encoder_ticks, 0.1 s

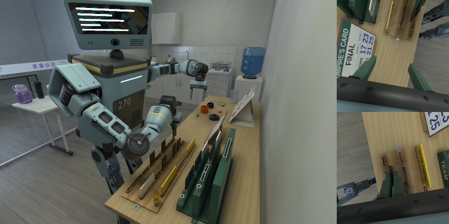R joints 60 -2 -73 106 -129 91 3, 279 158 148, 0 39 -92, 100 0 0, 5. L joints 85 88 -69 116 -70 85 -61, 341 390 274, 0 -35 -94, -100 0 0, 77. Torso joints 505. Base. Camera 660 -675 632, -42 82 -38, 89 45 -1
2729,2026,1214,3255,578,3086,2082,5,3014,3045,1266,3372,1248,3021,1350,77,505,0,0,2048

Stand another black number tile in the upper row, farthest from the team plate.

2751,2102,1266,3292,637,3100,2039,0,3014,3045,1266,3372,1248,3021,1350,77,506,0,0,2048
